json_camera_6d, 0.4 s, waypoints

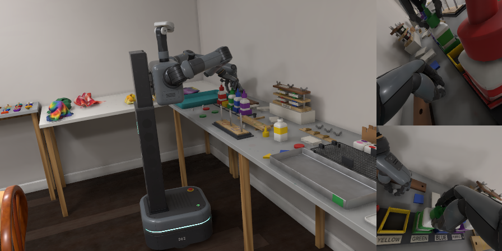R 308 -239 2515, 10 95 30, 99 -8 -10, 28, tips 17 24 123, 26 69 125, 6 68 125, -13 42 57. L 369 -184 2692, 10 95 30, -34 -25 91, 5, tips 16 -35 123, 24 -56 125, 6 -56 125, -14 -42 57. Base. Camera 669, -10 -95 -29
{"right": {"position": [0.308, -0.239, 2.515], "rotation": [0.073, -0.312, 0.947, 0.992, -0.077, -0.102], "gripper": 0.028, "thumb": [0.017, 0.024, 0.123], "index": [0.026, 0.069, 0.125], "middle": [0.006, 0.068, 0.125], "ring": [-0.013, 0.042, 0.057]}, "left": {"position": [0.369, -0.184, 2.692], "rotation": [-0.935, 0.195, -0.296, -0.339, -0.247, 0.908], "gripper": 0.005, "thumb": [0.016, -0.035, 0.123], "index": [0.024, -0.056, 0.125], "middle": [0.006, -0.056, 0.125], "ring": [-0.014, -0.042, 0.057]}, "base": [0.000, 0.000, 0.000]}

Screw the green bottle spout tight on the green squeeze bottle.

{"right": {"position": [0.307, -0.240, 2.515], "rotation": [0.381, -0.310, 0.871, 0.918, 0.014, -0.396], "gripper": 0.028, "thumb": [0.017, 0.023, 0.123], "index": [0.026, 0.070, 0.125], "middle": [0.006, 0.069, 0.125], "ring": [-0.013, 0.042, 0.057]}, "left": {"position": [0.369, -0.184, 2.692], "rotation": [-0.935, 0.195, -0.296, -0.339, -0.246, 0.908], "gripper": 0.000, "thumb": [0.018, -0.044, 0.120], "index": [0.024, -0.052, 0.123], "middle": [0.006, -0.051, 0.122], "ring": [-0.013, -0.042, 0.057]}, "base": [0.000, 0.000, 0.000]}
